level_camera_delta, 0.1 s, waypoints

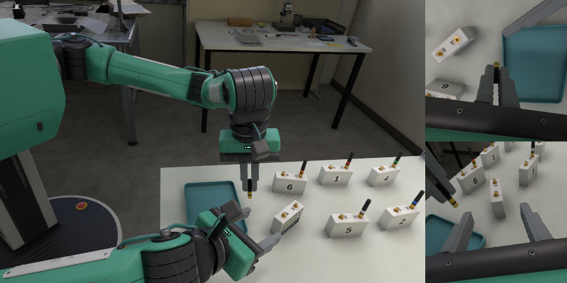R 115 423 335, 71 33 62, 65 0 -76, 65. L 104 400 422, 14 99 -8, -98 15 9, 7. Camera 517, 4 57 82, 100 -7 0

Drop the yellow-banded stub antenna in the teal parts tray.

R479467482500501500500 L463509513498518493493
